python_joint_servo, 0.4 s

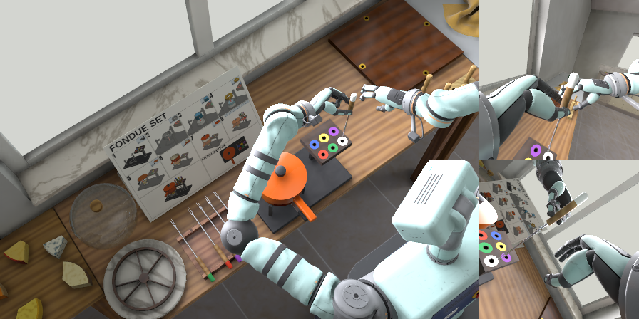R joints 148 88 -107 138 -133 63 -127, 468 -148 320, 45 2 -89, 82 39 42, 38, tips 12 14 104, 18 64 105, 3 65 106. L joints 92 45 -44 91 140 -60 51, 474 -67 366, -58 -66 -48, -70 70 -12, 2, tips 12 -29 105, 13 -50 106, 5 -37 54. Torso joints 185. Base. Camera 8 530 1558, 38 -22 -90, -57 -82 -5
right.servo_j([2.583, 1.535, -1.867, 2.416, -2.325, 1.104, -2.215])
right.gripper.move(0.038)
right.move_thumb(0.012, 0.014, 0.104)
right.move_index(0.018, 0.064, 0.105)
right.move_middle(0.003, 0.065, 0.106)
left.servo_j([1.614, 0.782, -0.770, 1.586, 2.444, -1.055, 0.887])
left.gripper.move(0.002)
left.move_thumb(0.012, -0.029, 0.105)
left.move_index(0.013, -0.050, 0.106)
left.move_middle(0.005, -0.037, 0.054)
torso.move(0.185)
base.move(0.000, 0.000, 0.000)

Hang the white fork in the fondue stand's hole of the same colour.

right.servo_j([2.585, 1.535, -1.866, 2.416, -2.323, 1.106, -2.216])
right.move_index(0.018, 0.065, 0.105)
right.move_middle(0.003, 0.064, 0.106)
left.servo_j([1.611, 0.810, -0.789, 1.619, 2.455, -1.026, 0.874])
left.gripper.move(0.000)
left.move_thumb(0.013, -0.037, 0.103)
left.move_index(0.014, -0.043, 0.104)
